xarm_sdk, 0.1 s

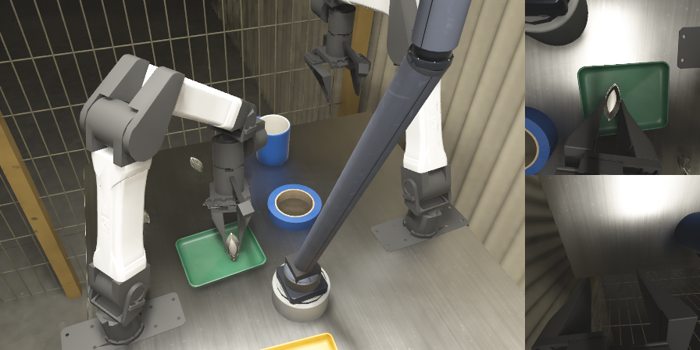R 398 -296 118, 1 -1 -100, 0 100 -1, 75. L 143 76 29, -28 11 -95, 25 97 4, 24. Camera -403 231 712, 69 -27 -67, -37 -93 0
right.set_servo_cartesian([397.6, -295.7, 117.7, -179.2, 0.4, -179.8])
right.set_gripper_position(850)
left.set_servo_cartesian([142.8, 75.8, 28.7, 177.5, -17.3, 166.2])
left.set_gripper_position(274)

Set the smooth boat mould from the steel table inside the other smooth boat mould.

right.set_servo_cartesian([397.6, -295.6, 117.7, -179.2, 0.4, -179.8])
left.set_servo_cartesian([142.4, 76.0, 27.5, 177.3, -17.7, 166.3])
left.set_gripper_position(449)
